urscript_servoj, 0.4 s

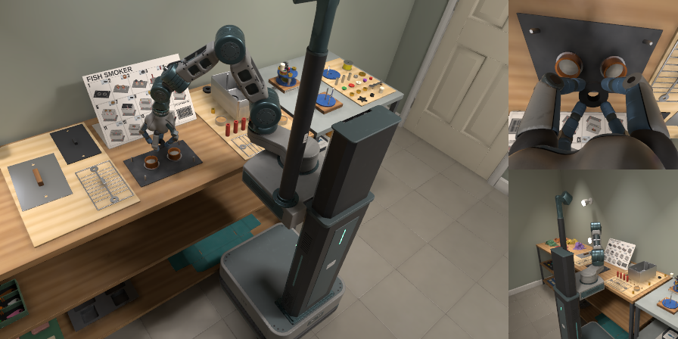R joints -22 -35 23 113 8 36 1, 465 369 95, 17 6 -98, 63 76 15, 45, tips 0 -31 157, 32 0 157, 0 33 157, -32 0 157. Torso joints 593. Base. Camera -636 827 1063, 55 -48 -68, -59 -80 9
servoj([-0.3803, -0.6023, 0.3953, 1.9771, 0.1334, 0.6243, 0.0230])
rq_move(184)
set_thumb([0.000, -0.031, 0.157])
set_index([0.032, 0.000, 0.157])
set_middle([0.000, 0.033, 0.157])
set_ring([-0.032, 0.000, 0.157])
set_torso([0.593])
set_base([0.000, 0.000, 0.0000])

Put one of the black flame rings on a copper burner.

servoj([-0.4732, -0.6084, 0.4821, 1.9035, 0.1678, 0.6122, 0.1008])
rq_move(207)
set_thumb([0.000, -0.021, 0.154])
set_index([0.016, 0.000, 0.152])
set_middle([0.000, 0.019, 0.152])
set_ring([-0.016, 0.000, 0.152])
set_base([0.000, 0.000, -0.0002])
